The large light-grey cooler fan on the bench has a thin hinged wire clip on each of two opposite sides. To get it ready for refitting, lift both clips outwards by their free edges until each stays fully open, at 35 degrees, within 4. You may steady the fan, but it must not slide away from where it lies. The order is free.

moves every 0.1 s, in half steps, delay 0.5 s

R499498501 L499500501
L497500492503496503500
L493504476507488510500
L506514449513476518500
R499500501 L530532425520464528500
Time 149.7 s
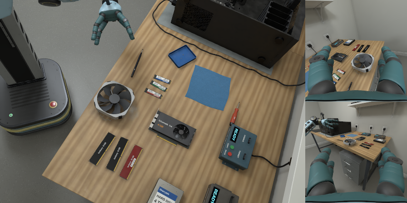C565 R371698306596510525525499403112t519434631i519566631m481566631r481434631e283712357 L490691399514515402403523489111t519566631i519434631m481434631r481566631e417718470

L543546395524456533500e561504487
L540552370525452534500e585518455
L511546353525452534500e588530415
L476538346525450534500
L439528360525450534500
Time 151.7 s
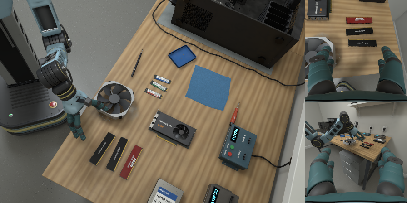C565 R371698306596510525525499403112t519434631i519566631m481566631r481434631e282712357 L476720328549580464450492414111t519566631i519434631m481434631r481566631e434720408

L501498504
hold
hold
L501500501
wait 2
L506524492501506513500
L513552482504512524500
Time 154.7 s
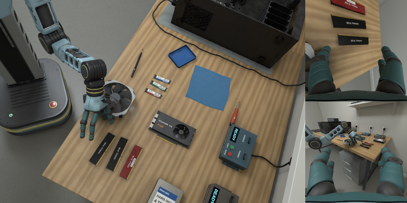C565 R370698306596510525525499403112t519434631i519566631m481566631r481434631e282712357 L481732326507572431455441433111t519566631i519434631m481423626r481566631e430723414

Li500499499m500507502
L499504499
L497506497507502496500m500506502
L493510496517506489500m500505502
L492508494523506486500
L493498496524506484500m500502501
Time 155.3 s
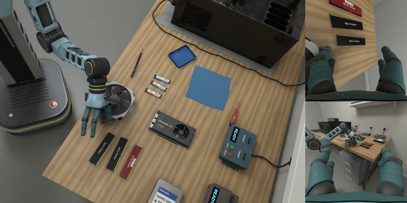C565 R371698306596510525525499403112t519434631i519566631m481566631r481434631e283712357 L481731327504566425458433439111t519566631i519434632m481437632r481566631e427724416

L493470499523502483500m500499500
L493438504523496477500m500498499
L494420517524486470500m500495498e528486477
L500420534527476465500m500494498
L511444565530470462500
L523466593530470462500
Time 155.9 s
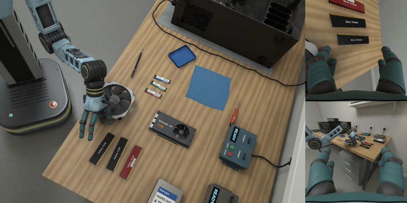C565 R371698306596510525525499403112t519434631i519566631m481566631r481434631e282712357 L480733326507575434451445433111t519566631i519434631m481441634r481566631e430724414

L537488619528472466500
L546498632525478472500e523514576
L555504640524482479500e521512586
L558506640523486483500e517508591
L561508640520488489500e508504591
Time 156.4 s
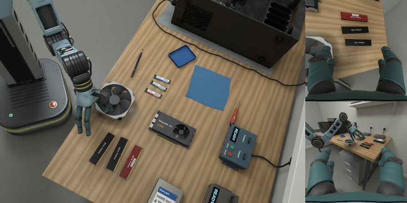C565 R371698306596510525525499403112t519434631i519566631m481566631r481434631e282712357 L481719331532582452450471418111t519566631i519434631m481436632r481566631e435721411

L561510637517490492500e501502589
L559510633514492494500e496498583
L555510623511494497500e491496574
L545508602510496499500
L535506578
